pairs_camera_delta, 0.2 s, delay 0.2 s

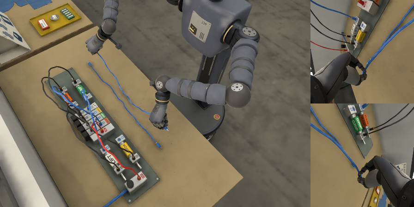R -338 -298 1422, -19 4 98, -75 63 -18, 1, tips 15 36 124, 17 58 126, 6 45 63, -10 43 56, -22 42 51. L 41 105 1177, 45 66 60, 74 -65 16, 1, tips 14 -35 124, 16 -58 125, 7 -45 63, -10 -43 56, -22 -42 51. Base. Camera 1155, 2 -53 -85

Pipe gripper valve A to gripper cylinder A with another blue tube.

R: position x=+7 y=-10 z=-36 rotation rx=-4.2 ry=+17.4 rz=-2.9 grip=-1 thumb thumb_x=+2 thumb_y=+15 thumb_z=-5 index index_x=+2 index_y=-16 index_z=-6 middle middle_x=+0 middle_y=+0 middle_z=+0 ring ring_x=+0 ring_y=+0 ring_z=+0 little little_x=+0 little_y=+0 little_z=+0 | L: position x=-14 y=-30 z=-23 rotation rx=+16.4 ry=-3.5 rz=-3.8 grip=-1 thumb thumb_x=+1 thumb_y=-12 thumb_z=-4 index index_x=+2 index_y=+11 index_z=-4 middle middle_x=+0 middle_y=+0 middle_z=+0 ring ring_x=+0 ring_y=+0 ring_z=+0 little little_x=+0 little_y=+0 little_z=+0 | base forward=+0 left=+0 turn_left=+0.0
